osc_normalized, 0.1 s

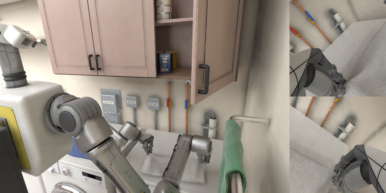R 515 -584 103, 12 -1 -99, 99 -9 12, 0, tips 19 51 130, 24 67 135, 6 67 136, -11 62 131. L 510 -282 104, 10 -4 -99, -94 32 -10, 0, tips 16 -37 135, 26 -53 135, 7 -55 137, -12 -52 132. Camera -328 -644 754, 87 38 -32, 39 -92 -5

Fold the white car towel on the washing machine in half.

[0.079, 0.004, -0.041, 0.004, 0.016, 0.034, 1.00, 0.000, 0.000, 0.000, 0.000, 0.000, 0.000, 0.000, 0.000, 0.000, 0.000, 0.000, 0.000, 0.046, 0.009, -0.034, 0.008, 0.003, 0.019, 1.00, 0.000, 0.000, 0.000, 0.000, 0.000, 0.000, 0.000, 0.000, 0.000, 0.000, 0.000, 0.000]
